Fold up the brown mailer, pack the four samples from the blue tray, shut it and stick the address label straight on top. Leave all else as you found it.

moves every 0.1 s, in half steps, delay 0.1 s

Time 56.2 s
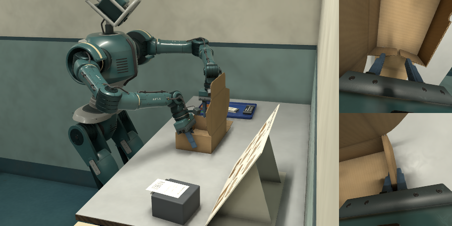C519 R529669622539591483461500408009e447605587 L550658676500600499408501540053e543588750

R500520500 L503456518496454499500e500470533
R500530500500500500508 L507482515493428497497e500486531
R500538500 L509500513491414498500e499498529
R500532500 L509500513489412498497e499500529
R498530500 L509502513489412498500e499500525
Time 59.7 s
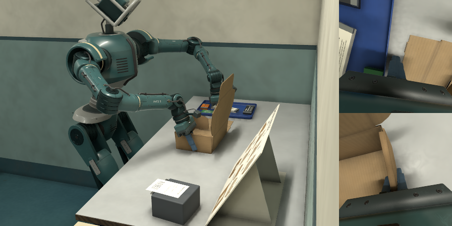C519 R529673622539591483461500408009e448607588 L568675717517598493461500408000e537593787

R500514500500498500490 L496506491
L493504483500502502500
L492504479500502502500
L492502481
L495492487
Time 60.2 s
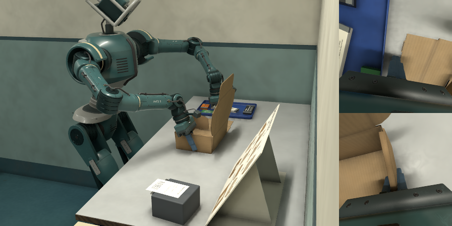C519 R529673622538591483461500408009e448607588 L567675715516598494461500408000e537593785

L498480492496500501500
L498470490485504505500
L497468486474506511500
L495470485466506515500
L494472481464506515500
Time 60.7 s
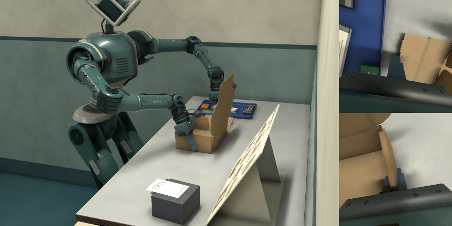C519 R529673622538591483461499408009e448607588 L566670714511598482459488409000e536592789

L492474479464508513500
L491474475462508514500
L491476473466508513500
L490478471472506512500
L492488479481504508500
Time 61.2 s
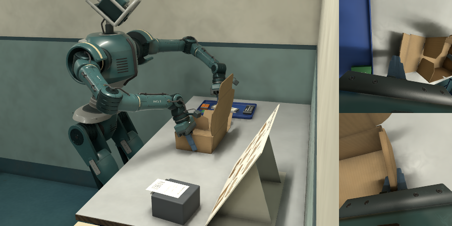C519 R529673622538591483461499408009e448607588 L564663709498589454457458420000e531593798

hold
L499502494
hold
L500502498
L505500507504498499500
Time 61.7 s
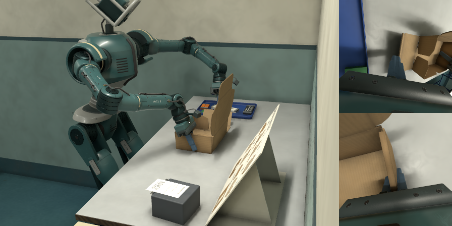C519 R529673622538591483461499408009e448607588 L564662708495586450457452423000e530594798

L512502520511498496500
L519522533517498493500
L521546543521496492500e502498498
L514562532521494492500e508502488
L506560511519496492500
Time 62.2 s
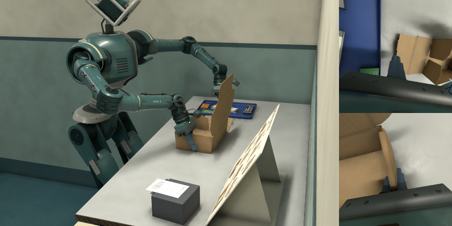C519 R529673622538591483461499408009e448606588 L567668715501592461457465417000e530593799

L498538490504500499500
L493508477485504507500
L491480475474504511500
L491460475470504512500
L488454468470506512500
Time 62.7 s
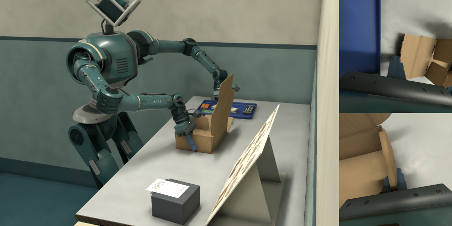C519 R529673622538591483461499408009e448607588 L566671713498589455458458420000e531596797

L485456462474506511500
L484466460481504508500
L484474460491502504512
L486492462504500497500
L490508467513498493526
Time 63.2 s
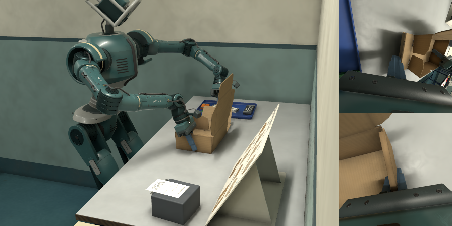C519 R529673622538591483461499408009e448607588 L562662703491581442459444428007e531596797

L492536481521498492500e521490470
L497554494523496491500
L500544502517498495500
hold
hold
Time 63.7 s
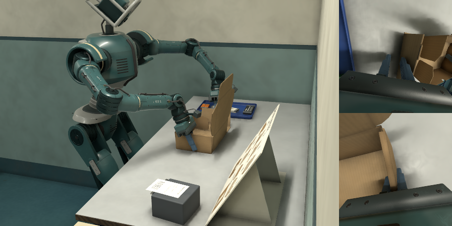C519 R529673622538591483461499408009e448607588 L561670701497588453457457421026e534595792

hold
hold
L496486491493502503503
L495470483485502507508
L491460473481504508500
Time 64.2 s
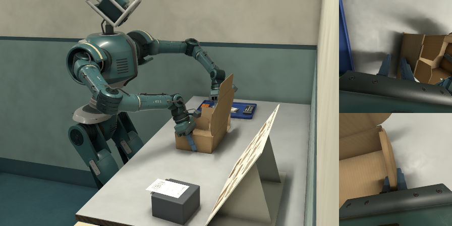C519 R529673622538591483461499408009e448607588 L561667700496587450457453423030e534595792

L485460466479504508508
L481464457478504510500
L480472451480504510507
L479480445483504507500
L476488441489502504508
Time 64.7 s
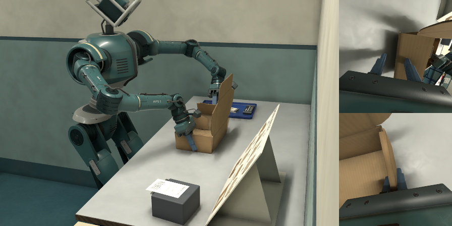C519 R529673622539591483462499408009e448607588 L557658690487576436460437434048e534597792

L473496434496502501500e520500457
L470502430504500497507e525490448
L473504436511498486500e526478444
L478502447515496475500e524468444
L487510466516494468500e519464451
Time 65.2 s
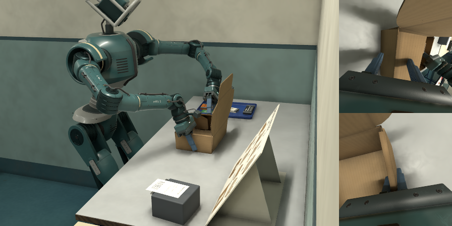C519 R529673622539591483462499408009e448607588 L550657674491577437456440433063e539596782

L495524485518490468500e513480461
L500530498521488471500e510490459
L502532500526488475491
L505534503530486478500
L505538507532484477483
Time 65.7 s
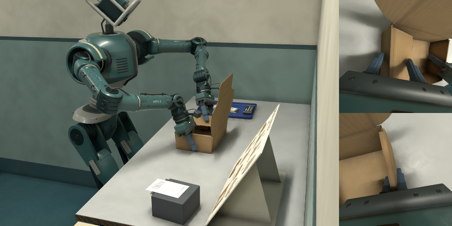C519 R529673622539591483462499408009e448606588 L548662671518586452450466420057e542591770

L505538507531484480500
L503534506531484482492
L505528507528486486500
L503520506523490491494
L506512511514494497500
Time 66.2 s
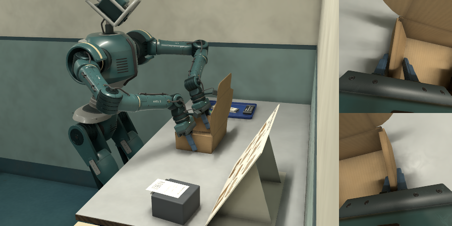C519 R529673622539591483461500408009e448607588 L549670673538590479458496409035e543592754

L506508511506498499490
L507506513502498502486
L507506513500498500490
L506506509502500500490e500494502
L505506507504500499490
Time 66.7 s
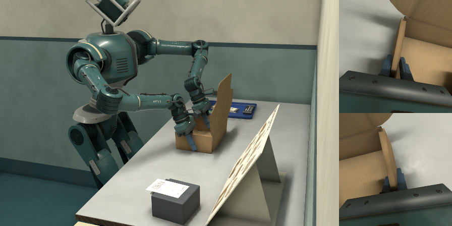C519 R529673622539591484461500408009e448607588 L550670675539590481461498408021e543592753

L505506505506502499490
L503506504504502499492
L502506500504500499494
L502506498502500500495
L502506498500502502495
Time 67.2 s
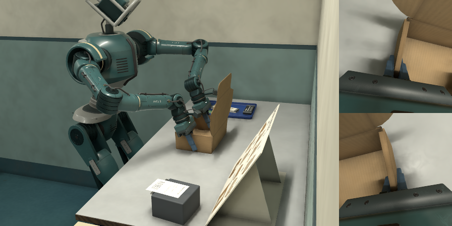C519 R529673622539591483461499408009e448606588 L550670676540590484461500408009e543591753

hold
L502502498
L502500498
L502498498
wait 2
L500506498498502502508
L500514500
L500522500
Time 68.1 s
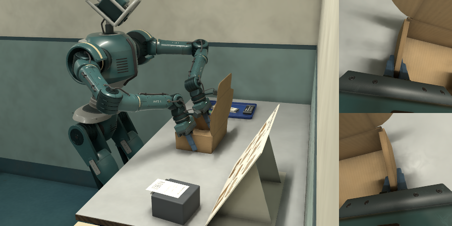C519 R529673622538591483461500408009e448607588 L551670676539590483461500408009e543591753

L500530500
L500538500500500502508
L500538500
L500530500
hold
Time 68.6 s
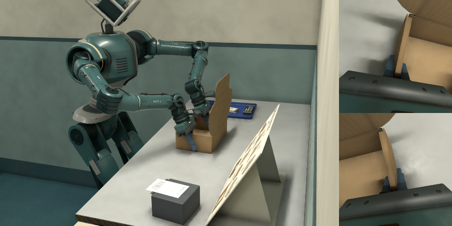C519 R529673622538591483461499408009e448607588 L551673676539591483461500408010e543593753

L500522500
L500516500
L500514500
hold
hold
R500514500500500498508
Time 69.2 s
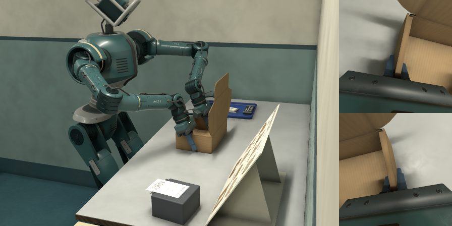C519 R529673622538591483461500408009e448607588 L550673676538591484461500408010e543593753

R500516500
R500518500
R500522500
R500526500
hold
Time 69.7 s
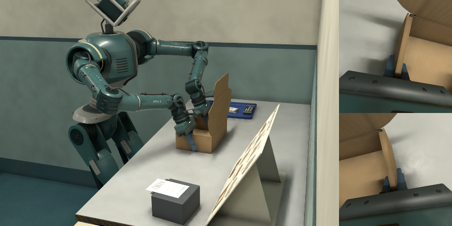C519 R529673622539591483461500408009e448607588 L550673676538591484461500408010e543593753

R498522500
R498516500
R498514500
hold
hold
R500502500500500500523 L500500500500502498523
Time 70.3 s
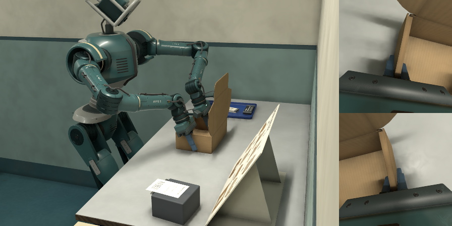C519 R529673622539591483461500408009e448607588 L550673676538591484461500408010e543593753

R498484500 L500484500500502500500
R500448502503500507500 L500448500503500507500e503460506
R500414500509498517517e513452495 L498414502505498517540
R500400500510496522500e518436497 L495400507509496523540
R494404491510492522500e509444496 L497410517506492521540
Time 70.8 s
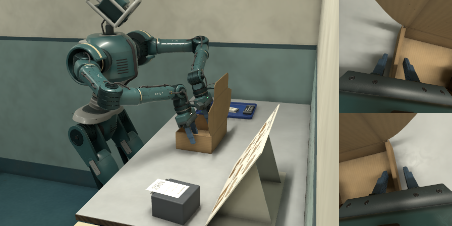C519 R529658621529595488462500408040e450598587 L550658677529595488462500408050e544583755

R484422472511468514500 L503440546500472508540
R474436448515442505500 L507468578495452495540
R467446433516428499500 L509488596492440489540
R468446431516424497500 L509494600491436494532
R477448435516424497500 L509498600493430503500
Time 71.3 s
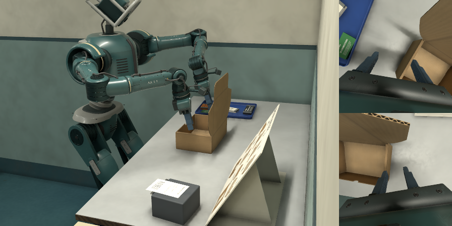C519 R523642611524597510502509400040e440593582 L551649693532595494496495400091e542579767

R491450443515426495500 L508500594494426511500
R511452453515428483500 L506504595495424515500e478504565
R530452464514432469500 L504504595495424517500e474500566
R547452470515434462500 L504502595493424518500
R557454477515436462500 L505504591493428518500
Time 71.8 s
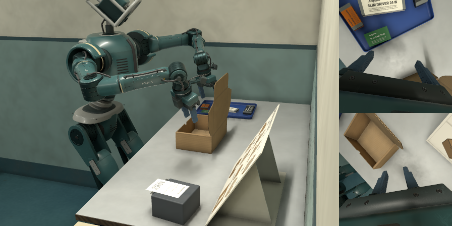C519 R525628598524590538563515424040e436591580 L553649718521598507559494420109e537581786

R559458480515440464500 L505512580495434517500
R555462481514446467500 L505518566495440515500
R538472486510460476500 L503538548498458509500
R517486495504482487500 L501566528499480504500
L500562512
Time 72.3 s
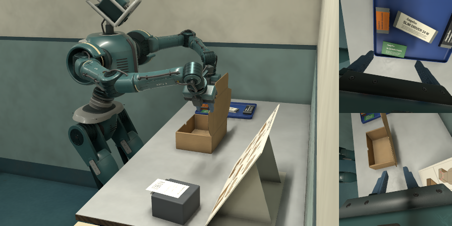C519 R537618594524577559592501461040e454590588 L555655736504599509591500459109e530584800

R500502498500500500500 L501532504
L500506500
hold
hold
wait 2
R498500500
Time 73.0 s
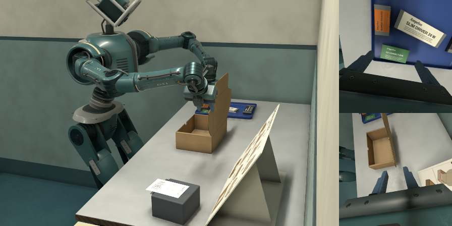C519 R537618594525576560592500462040e455590589 L555661736504599509591500459109e530587800

hold
hold
hold
L498530498500500500496e505500495
L497558496
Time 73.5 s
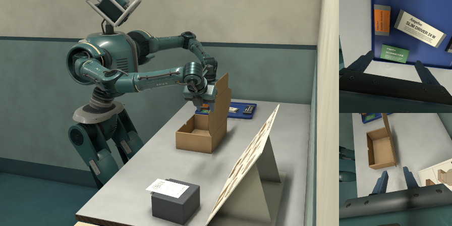C519 R537618594525576560592500462040e454590588 L555662736504599509591500459109e530587800

L498566498
L498554498
L500530500
hold
L500500500
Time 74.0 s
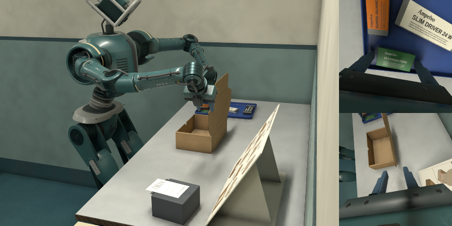C519 R537618594525576560592500462040e454590588 L554674736504599509591500459105e531590797

L498500500500500500460
L500500500500500500460
L500500500500500500460
L500500500500500500460
L500500500500500500490
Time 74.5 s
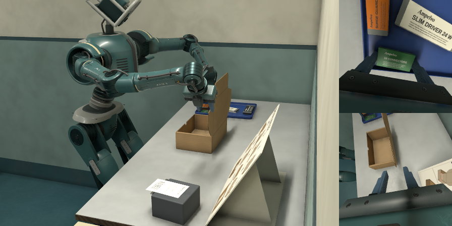C519 R537618594525576560592500462040e454590588 L554674736504599509591500459089e531590797

L500500500500500500490
L500500500500500500490
L500500500500500500490
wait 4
L500456498
L499416496
L499404484500508498500
L498422468500522500500e508470486
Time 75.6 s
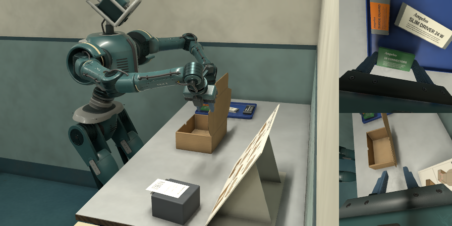C519 R537618594525576560592500462040e454590588 L554666736504599509591500459087e530588799

L499446441500546500500
L497466423502568500500
L497478409502580500500
L497484403500580500500
L497486399498580500500e530486425
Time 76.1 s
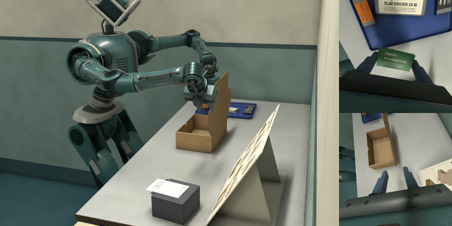C519 R537618594525576560592500462040e454590588 L553652720508599507564500423087e536583789

L495486399498582500500
L493488400500576498500
L490490396500566498500
L486494397500550500500
L483496393498538500500
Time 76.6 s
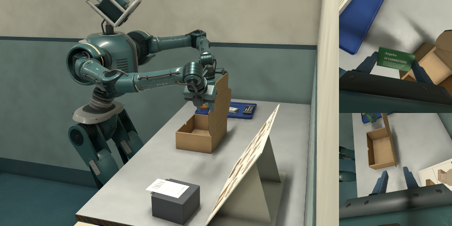C519 R537618594525576560592500462040e454590588 L551649694511599500501500400087e542581768

L481500394498530500500e502498406
Re496494499 L479500394500530500500
L480500396500530498500
L481508402498528498500
L488536429498520500500
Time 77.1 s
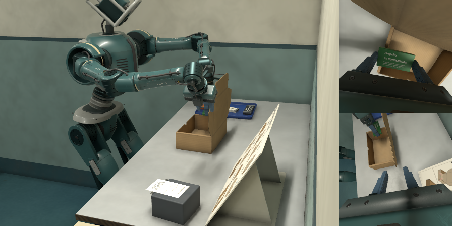C519 R537618594525577559592500462040e454589588 L546649666510599498471501404087e542581742

L494566458500510500500
L499590484
L499600496
L500586500e494542491
L500560502e495526495
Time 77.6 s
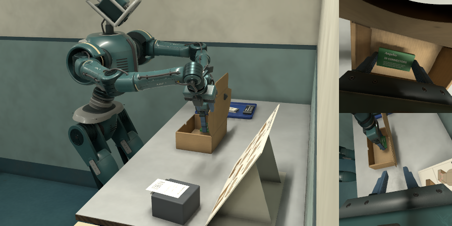C519 R537618594525576560592500462040e454589588 L544666655509599496462500408087e539592730

L500530502
hold
L500502500
hold
L500500500500502500510
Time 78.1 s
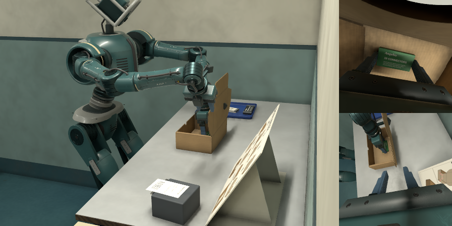C519 R537618594525576560592500462040e454589588 L544674656510599496462500408087e538596729

L500500500500502500509
hold
hold
L500492500
L500456500
L500414500
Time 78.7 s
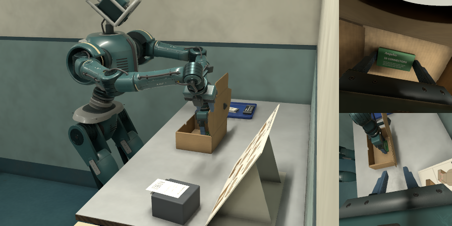C519 R537618594525576560592500462040e454589588 L544673656510599496461500408096e539595730

L501394504e509440515
L502402512500500500494
L508432541500498500500
L515462575
L519484598
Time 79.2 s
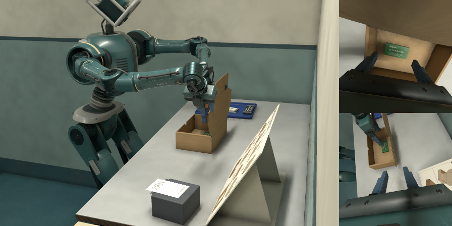C519 R537618594525576560592500462040e454589588 L545652659510599496461500408090e541584736

L520492604500498502500e510486602
L519496606500496502500
L519496608
L515498607502498500500
L511500608502496500500
